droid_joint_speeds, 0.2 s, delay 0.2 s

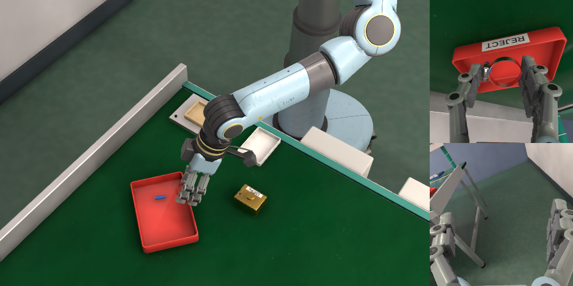R joints -2 43 43 -34 78 -104, 397 -490 154, 72 68 -10, 62 -71 -33, 104. L joints 4 42 69 46 -56 -24, 447 576 67, 37 5 -93, 13 99 10, 48. Torso joints 572. Camera 469 1239 1103, -8 -60 -80, -99 15 -1

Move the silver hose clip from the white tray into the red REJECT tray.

[-0.01, 0.00, 0.01, 0.01, -0.01, 0.00, 0.00, 0.72, -0.21, -1.26, 0.16, 0.31, -0.56, 0.59, 0.000]
